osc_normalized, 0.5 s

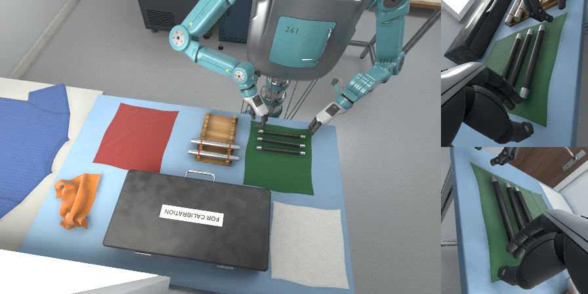R 334 -107 883, 2 2 -100, 71 71 3, 23, tips 15 28 124, 21 66 125, 5 66 125. L 342 138 897, 1 -1 -100, -72 69 -2, 32, tips 16 -23 125, 21 -70 125, 4 -70 125. Base. Camera 905 -213 1683, -46 -3 -89, -14 99 3

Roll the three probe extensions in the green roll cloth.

[0.001, -0.001, -0.045, 0.000, 0.000, 0.000, 0.52, 0.000, 0.000, 0.000, 0.000, 0.000, 0.000, 0.000, 0.000, 0.000, -0.024, -0.090, -0.139, 0.000, -0.006, -0.021, 0.60, 0.000, -0.048, -0.006, 0.000, 0.029, -0.004, 0.000, 0.020, -0.006, 0.000, 0.000, 0.000]
